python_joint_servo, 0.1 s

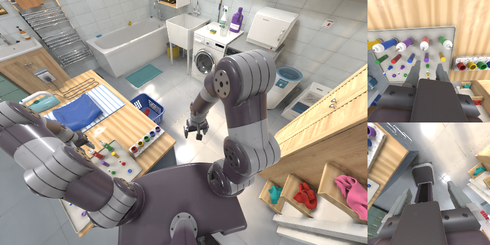R joints -10 7 22 129 0 22 9, 318 -144 271, 0 0 -100, 0 -100 0, 94. L joints 41 38 17 92 0 34 -18, 381 467 209, -1 -1 -100, 39 -92 1, 42. Torso joints 891. Base. Camera 10 -13 894, 53 -11 -84, -21 -98 0
right.servo_j([-0.166, 0.129, 0.381, 2.252, 0.003, 0.380, 0.163])
right.gripper.move(0.094)
left.servo_j([0.717, 0.667, 0.300, 1.597, 0.007, 0.589, -0.320])
left.gripper.move(0.042)
torso.move(0.891)
base.move(0.000, 0.000, 0.000)

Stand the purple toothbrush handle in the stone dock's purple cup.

right.servo_j([-0.167, 0.130, 0.381, 2.251, 0.000, 0.380, 0.167])
left.servo_j([0.824, 0.765, 0.273, 1.483, -0.001, 0.626, -0.316])
